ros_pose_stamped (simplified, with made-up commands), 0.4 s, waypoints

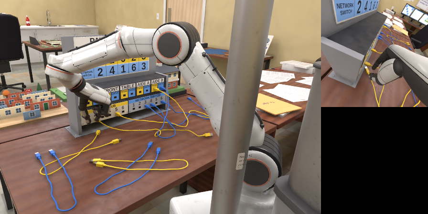R 598 391 89, 22 10 -97, 40 -92 0, 6, tips 21 47 177, 22 85 178, 8 62 105, -14 57 94, -30 55 85. Base. Camera -389 388 508, 90 -26 -36, -27 -96 2
pose: {position: {x: 0.5983, y: 0.3910, z: 0.0892}, orientation: {x: -0.971, y: -0.204, z: -0.120, w: 0.027}}
gripper: {position: 0.0056}
thumb: {thumb_x: 0.0213, thumb_y: 0.0469, thumb_z: 0.1768}
index: {index_x: 0.0222, index_y: 0.0850, index_z: 0.1779}
middle: {middle_x: 0.0085, middle_y: 0.0625, middle_z: 0.1054}
ring: {ring_x: -0.0142, ring_y: 0.0568, ring_z: 0.0935}
little: {little_x: -0.0299, little_y: 0.0554, little_z: 0.0847}
base: {forward: 0.0000, left: 0.0000, turn_left: 0.000}

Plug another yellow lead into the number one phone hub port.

pose: {position: {x: 0.5652, y: 0.3788, z: 0.1126}, orientation: {x: -0.991, y: -0.071, z: -0.113, w: 0.008}}
gripper: {position: 0.0062}
thumb: {thumb_x: 0.0219, thumb_y: 0.0470, thumb_z: 0.1768}
index: {index_x: 0.0224, index_y: 0.0856, index_z: 0.1782}
middle: {middle_x: 0.0084, middle_y: 0.0622, middle_z: 0.1052}
ring: {ring_x: -0.0144, ring_y: 0.0567, ring_z: 0.0939}
little: {little_x: -0.0295, little_y: 0.0554, little_z: 0.0848}
base: {forward: 0.0001, left: 0.0000, turn_left: 0.000}
